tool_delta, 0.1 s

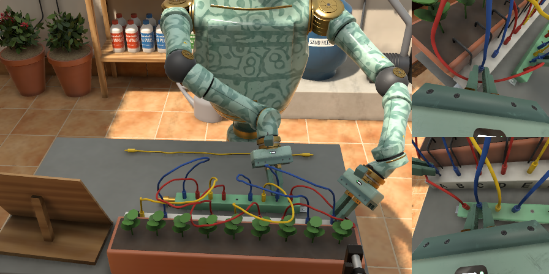R 171 930 1058, 11 70 -70, -99 0 -16, 11. L 311 921 940, -65 69 -32, -44 0 90, 11. Base. Camera 993, -2 57 82, 100 3 0

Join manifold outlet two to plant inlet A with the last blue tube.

R495501503500500500489 L496500504500500500489 B500500500
